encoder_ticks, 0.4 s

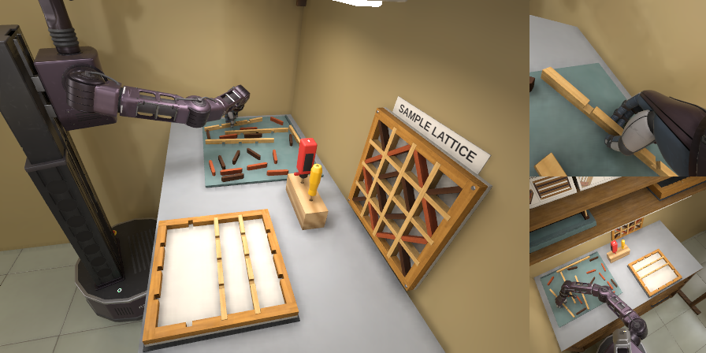R joints 71 11 -71 50 -83 67 120, 584 30 25, 1 0 -100, 3 100 0, 18, tips 13 24 104, 20 55 106, 5 55 106, -8 34 55, -18 33 50. Torso joints 635. Base. Camera 141 -1055 614, 41 68 -61, 88 -48 5
2852,2177,1237,2613,1106,2812,3415,18,13,24,104,20,55,106,5,55,106,-8,34,55,-18,33,50,635,0,0,2048

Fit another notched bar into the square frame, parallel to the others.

2851,2181,1237,2622,1105,2811,3420,9,13,28,105,20,49,106,5,49,106,-8,34,55,-18,33,50,635,0,0,2048
